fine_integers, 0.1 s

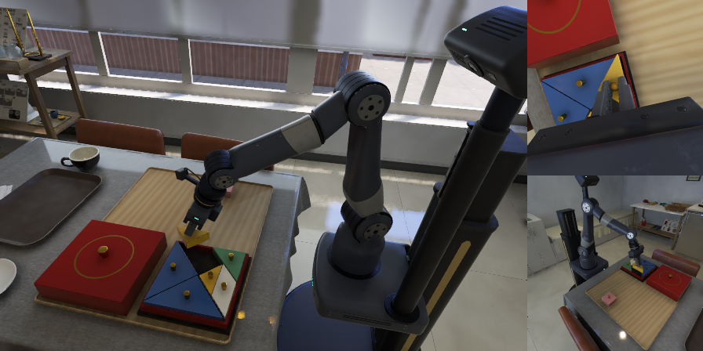R 519 141 874, 40 -1 -92, -2 -100 0, 13. Base. Camera 246 721 1496, 12 -80 -58, -98 -18 4
51926,14135,87369,30708,-310,6455,1257,0,0,0

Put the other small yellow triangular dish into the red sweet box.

51867,14096,86816,30745,-322,6462,0,12,-3,4
